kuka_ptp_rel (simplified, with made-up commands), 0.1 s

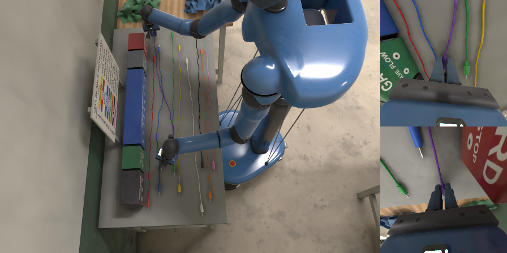R joints 31 30 61 -10 -84 57, 541 -530 884, 2 -20 -98, 100 5 0, 12. L joints 10 -1 102 1 -85 58, 482 284 878, 27 3 -96, -90 37 -24, 11. Torso joints 771. Base. Camera 276 700 2343, 4 -38 -92, -100 4 -6

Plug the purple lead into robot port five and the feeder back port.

R: PTP_REL {A1 -0.14, A2 -1.83, A3 5.28, A4 0.16, A5 -3.14, A6 -1.92}
R: GRIP(0.0)
L: PTP_REL {A1 -0.70, A2 -0.17, A3 2.46, A4 -0.07, A5 -2.49, A6 -0.01}
L: GRIP(0.0)
